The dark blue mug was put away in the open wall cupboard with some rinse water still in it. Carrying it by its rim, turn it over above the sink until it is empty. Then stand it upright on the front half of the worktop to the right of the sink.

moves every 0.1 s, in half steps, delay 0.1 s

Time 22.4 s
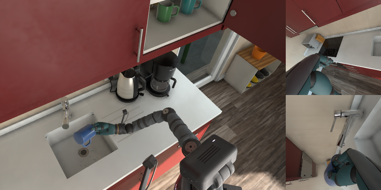C551 R462777408436456437423539550001t519542624i519565629m505551619r488547614l464621588e566752424 L493663283500600500599500484096t515512623i521394624m504394625r487393622l472396602e545672261

R533500500550490492500
R538502503550490492500
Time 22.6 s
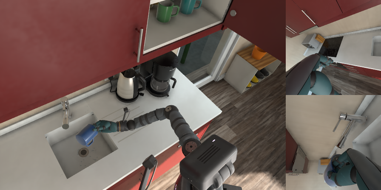C551 R464777408437467430423534554001t519542624i519565629m505551619r488547614l464621588e568750425 L493663283500600500599500484096t515512623i521394624m504394625r487393622l472396602e545672261

R547504506550494492500
R554504507548496493500
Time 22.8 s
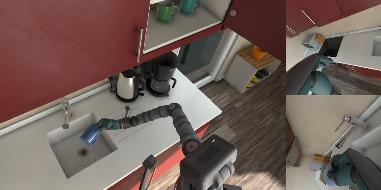C551 R469779408439488422422524557001t519542624i519565629m505551619r488546614l464621588e575745428 L493663283500600500599500484096t515512623i521394624m504394625r487393622l472396602e545672261

R559506508548498493500
R562510508550498492500
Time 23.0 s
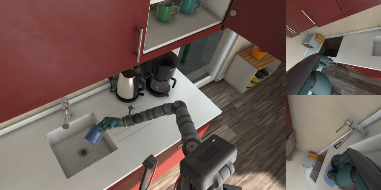C551 R473780409439501420422518560001t519542624i519565629m505551619r488546614l464621588e578743428 L493663283500600500599500484096t515512623i521394624m504394625r487393622l472396602e545672261

R565510511550500492500
R569510512550500492500
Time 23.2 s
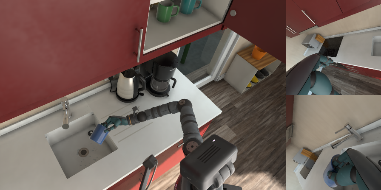C551 R480782411440518422422509562001t519542623i519565629m505551619r488546614l464621588e585740429 L493663283500600500599500484096t515512623i521394624m504394625r487393622l472396602e545672261

R573512514550500489500
R574512515549500487500
